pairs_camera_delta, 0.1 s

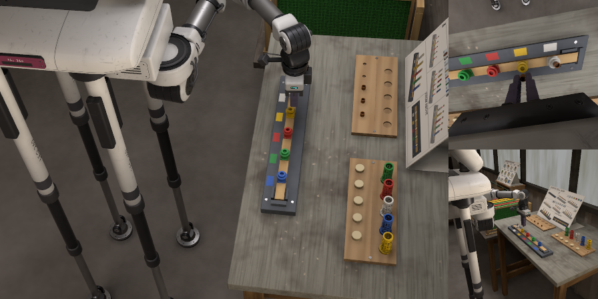R 192 -137 1854, 7 62 78, 9 -78 62, 11. Base. Camera 2352, -7 -62 -78

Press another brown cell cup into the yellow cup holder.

position x=-6 y=+3 z=+5 grip=-11
